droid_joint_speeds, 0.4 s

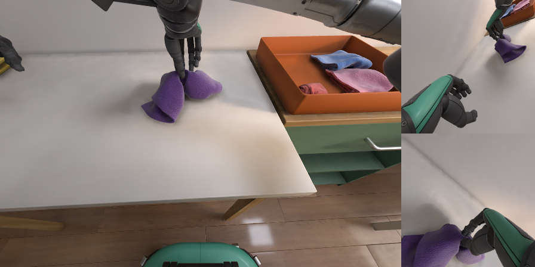R joints 121 17 -84 94 61 -86 72, 607 53 881, 6 0 -100, 100 8 6, 4, tips 12 32 124, 22 51 126, 9 52 127, -13 50 123, -27 49 109. L joints 15 80 37 106 103 -79 -18, 516 403 927, 12 -8 -99, -84 52 -15, 40, tips 15 -20 124, 21 -74 125, 4 -74 125, -13 -75 122, -28 -77 109. Torso joints 80. Base. Head 0 32. Camera 246 0 1086, 59 0 -81, 0 -100 0

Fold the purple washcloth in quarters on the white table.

[0.00, -0.09, -0.09, -0.05, -0.02, -0.11, 0.28, 1.00, -0.001, 0.002, -0.003, 0.000, 0.000, 0.000, 0.000, 0.000, 0.000, 0.002, -0.014, -0.005, 0.000, 0.000, 0.000, 0.00, 0.00, 0.00, 0.00, 0.00, 0.00, 0.00, 0.58, 0.000, 0.000, 0.000, 0.000, 0.000, 0.000, 0.000, 0.000, 0.000, 0.000, 0.000, 0.000, 0.000, 0.000, 0.000, -0.001, 0.000, 0.000, 0.000, 0.00, 0.00]
